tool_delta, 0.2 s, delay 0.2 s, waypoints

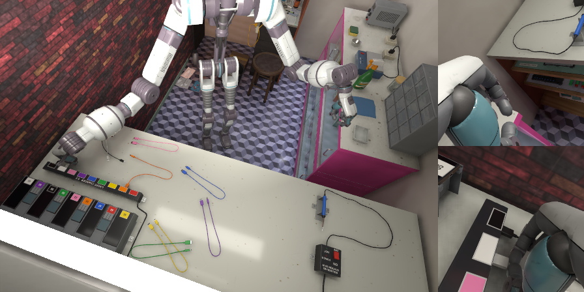R -744 1090 506, -4 99 -10, -91 0 41, 0, tips 24 50 133, 28 64 135, 9 56 79. L 669 900 691, 1 100 0, -54 1 84, 2, tips 24 -42 133, 27 -75 135, 9 -54 93. Base. Camera 1102, 4 86 50, 100 -5 0

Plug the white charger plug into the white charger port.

R508498502500499499500t502513492i503487492m500499501 L502499501499500500501t500500500i500501500m500500501 B500500500
